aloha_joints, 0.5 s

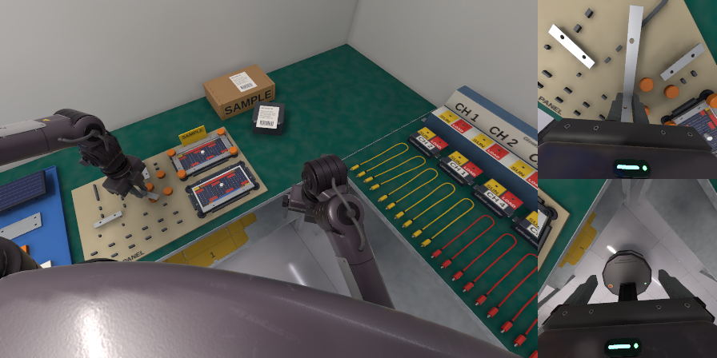R joints 0 0 -32 114 0 -114 32, 374 -33 142, 0 0 -100, 0 -100 0, 110. L joints 72 79 -104 89 -58 -3 6, 385 490 62, 0 0 -100, 100 -6 0, 16. Torso joints 825. Camera 122 18 721, 51 11 -85, 21 -98 0
[1.260, 1.383, -1.817, 1.548, -1.015, -0.048, 0.096, 0.14, -0.005, 0.002, -0.561, 1.989, -0.003, -1.983, 0.564, 1.00, 0.825]

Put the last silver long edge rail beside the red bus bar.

[1.319, 1.243, -1.834, 1.565, -1.067, -0.079, -0.560, 0.08, -0.006, 0.002, -0.563, 1.990, -0.003, -1.984, 0.565, 1.00, 0.825]
